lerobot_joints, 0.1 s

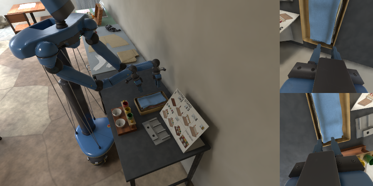R joints -48 37 71 -13 -95 1, 518 205 980, 29 0 -96, 68 -71 21, 31. L joints 16 33 77 11 -102 -149, 642 334 979, 18 -14 -97, -68 70 -22, 38. Torso joints 742. Base. Camera 1009 -838 2015, -32 66 -68, 91 40 -3
{"right_j1.pos": -48.5, "right_j2.pos": 36.5, "right_j3.pos": 70.5, "right_j4.pos": -12.7, "right_j5.pos": -95.2, "right_j6.pos": 0.9, "right_grip.pos": 33, "left_j1.pos": 15.9, "left_j2.pos": 33.2, "left_j3.pos": 77.0, "left_j4.pos": 10.6, "left_j5.pos": -102.0, "left_j6.pos": -148.7, "left_grip.pos": 40, "t1.pos": 741.7, "forward.pos": 0.0, "left.pos": 0.0, "turn_left.pos": 0.0}

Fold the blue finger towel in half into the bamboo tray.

{"right_j1.pos": -47.8, "right_j2.pos": 33.3, "right_j3.pos": 79.3, "right_j4.pos": -10.6, "right_j5.pos": -98.2, "right_j6.pos": -0.2, "right_grip.pos": 53, "left_j1.pos": 16.1, "left_j2.pos": 28.5, "left_j3.pos": 87.5, "left_j4.pos": 8.8, "left_j5.pos": -103.6, "left_j6.pos": -147.9, "left_grip.pos": 58, "t1.pos": 741.7, "forward.pos": 0.0, "left.pos": 0.0, "turn_left.pos": 0.0}
